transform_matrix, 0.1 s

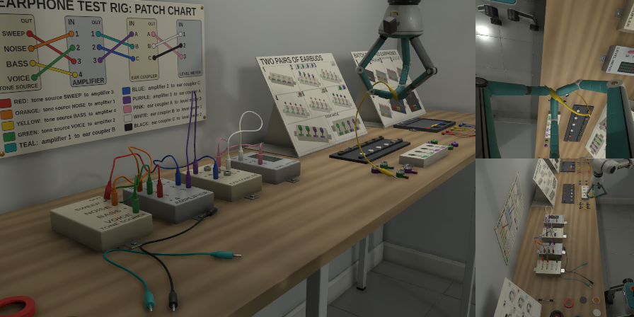R 440 -430 176, 5 -8 -100, 92 -38 7, 10, tips 0 -15 165, 9 5 166, -8 4 166. Base. Camera 66 516 318, 62 -75 -25, -77 -64 0
matrix: 0.386 0.921 0.050 0.440 0.921 -0.382 -0.075 -0.430 -0.050 0.075 -0.996 0.176; gripper: 0.010; thumb: 0.000 -0.015 0.165; index: 0.009 0.005 0.166; middle: -0.008 0.004 0.166
base: 0.000 0.000 0.000

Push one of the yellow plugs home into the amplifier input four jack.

matrix: 0.439 0.886 0.150 0.474 0.897 -0.423 -0.126 -0.378 -0.048 0.190 -0.981 0.159; gripper: 0.000; thumb: 0.000 -0.007 0.161; index: -0.002 -0.001 0.160; middle: 0.003 -0.002 0.160
